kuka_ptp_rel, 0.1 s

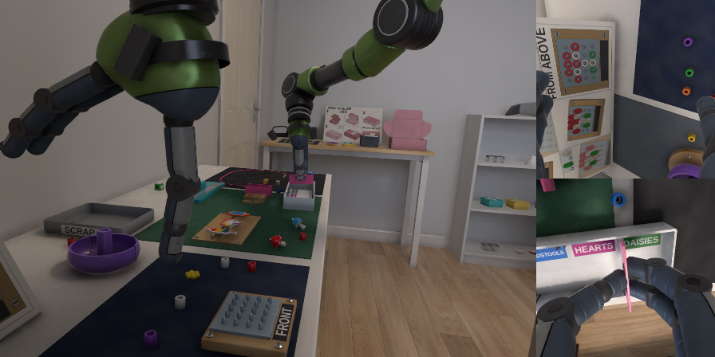R joints 42 12 62 18 -101 43, 383 -480 54, -7 -16 -98, 11 -98 16, 0, tips 0 -6 143, 12 7 146, -12 7 146. L joints 8 -9 105 -1 -105 -8, 450 265 162, 50 0 -87, -87 0 -50, 126, tips 0 75 145, 12 -74 147, -12 -74 147. Torso joints 832. Base. Camera 257 520 233, 21 -96 -19, -97 -22 4

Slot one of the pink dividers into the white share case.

R: PTP_REL {A1 0.46, A2 -0.40, A3 0.06, A4 0.43, A5 0.86, A6 -1.01}
R: SET_index({index_x 0.0, index_y -1.4, index_z -0.5})
R: SET_middle({middle_x 0.0, middle_y -1.5, middle_z -0.5})
